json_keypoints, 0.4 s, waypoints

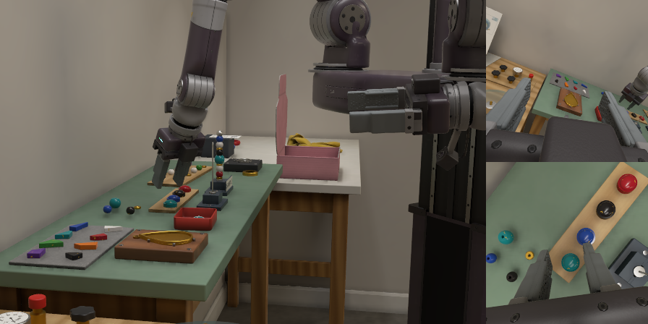R 387 -354 966, 7 -46 -89, -99 -13 -1, 43. L 345 207 1160, 78 -63 -7, -60 -77 21, 94. Base. Camera 982 945 1245, -51 -84 -17, -86 52 1
{"right": {"points": [378.6, -298.7, 1072.8, 417.7, -349.6, 966.6, 355.5, -357.8, 966.2]}, "left": {"points": [252.0, 282.3, 1168.8, 311.0, 163.3, 1172.3, 379.5, 251.2, 1148.5]}, "base": [0.0, 0.0, 0.000]}

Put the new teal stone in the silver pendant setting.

{"right": {"points": [379.1, -296.8, 1035.3, 417.9, -347.6, 929.1, 356.8, -355.8, 928.6]}, "left": {"points": [252.3, 282.2, 1168.6, 311.3, 163.2, 1172.1, 379.8, 251.1, 1148.4]}, "base": [-0.1, 0.0, 0.000]}
